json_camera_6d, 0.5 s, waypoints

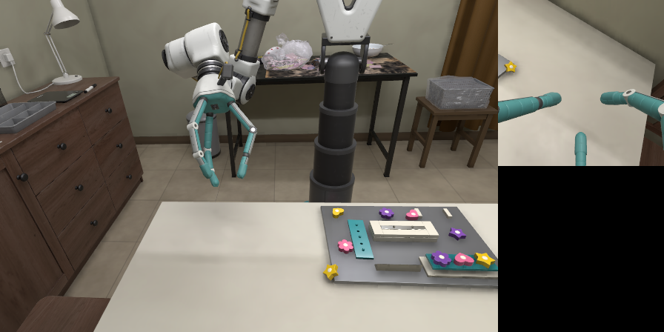R -51 17 563, 12 94 -31, -99 14 5, 56, tips 0 -35 200, 30 17 199, -30 17 199. Camera 467, -6 -85 -52
{"arm": {"position": [-0.051, 0.017, 0.563], "rotation": [-0.089, -0.303, -0.949, -0.989, 0.141, 0.047], "gripper": 0.056, "thumb": [0.000, -0.035, 0.200], "index": [0.030, 0.017, 0.199], "middle": [-0.030, 0.017, 0.199]}}

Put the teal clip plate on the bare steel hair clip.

{"arm": {"position": [0.145, 0.088, 0.553], "rotation": [-0.115, 0.257, -0.959, -0.987, 0.079, 0.139], "gripper": 0.057, "thumb": [0.000, -0.035, 0.200], "index": [0.031, 0.017, 0.199], "middle": [-0.031, 0.017, 0.199]}}
